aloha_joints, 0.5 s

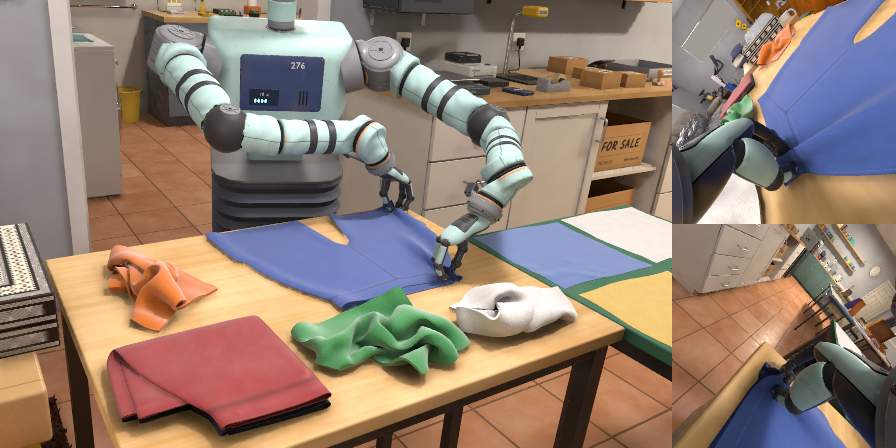R joints 85 0 -79 87 89 -59 11, 276 244 812, 0 0 -100, -30 95 0, 6, tips 13 34 101, 17 51 104, 3 54 104. L joints 60 56 -45 70 121 -74 -32, 600 261 813, -1 0 -100, -40 92 0, 7, tips 14 -32 102, 17 -50 103, 4 -54 104. Torso joints 192. Base. Camera 1582 -161 1311, -91 19 -37, 18 98 6
[1.040, 0.972, -0.783, 1.230, 2.105, -1.287, -0.561, 0.09, 0.014, -0.032, 0.102, 0.017, -0.050, 0.103, 0.004, -0.054, 0.104, 1.490, 0.000, -1.383, 1.513, 1.557, -1.034, 0.185, 0.07, 0.013, 0.034, 0.101, 0.017, 0.051, 0.104, 0.003, 0.054, 0.104, 0.192, 0.000, 0.000, 0.000]

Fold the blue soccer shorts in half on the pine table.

[1.046, 0.961, -0.787, 1.223, 2.099, -1.286, -0.557, 0.21, 0.013, -0.026, 0.104, 0.018, -0.053, 0.105, 0.004, -0.054, 0.105, 1.487, 0.010, -1.384, 1.520, 1.560, -1.035, 0.180, 0.23, 0.013, 0.025, 0.104, 0.017, 0.054, 0.105, 0.003, 0.055, 0.105, 0.192, 0.000, 0.000, 0.000]
